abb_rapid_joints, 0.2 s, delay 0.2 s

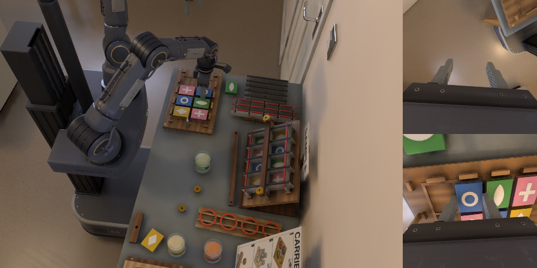R joints -54 66 -9 72 -8 61 57, 398 181 42, -2 -7 -100, -5 -100 7, 48. L joints 23 1 -11 95 -17 74 -71, 321 473 223, 0 0 -100, -64 -77 0, 65. Torso joints 467. Base. Camera 482 -830 1245, -5 55 -83, 99 11 1
T_ROB_R: MoveAbsJ [-53.7,66.0,-8.6,72.2,-7.9,61.3,57.1], vmax, fine, tool0;
T_ROB_R: g_MoveTo 48.2;
T_ROB_L: MoveAbsJ [23.3,0.6,-10.9,95.0,-17.0,73.7,-70.7], vmax, fine, tool0;
T_ROB_L: g_MoveTo 65.0;
Set_torso [467.3];
Set_base [0.0,0.0,0.0];

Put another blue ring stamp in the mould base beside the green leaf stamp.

T_ROB_R: MoveAbsJ [-53.6,65.8,-8.4,72.2,-7.8,61.3,57.0], vmax, fine, tool0;
T_ROB_R: g_MoveTo 63.2;
Set_base [0.0,0.1,0.0];
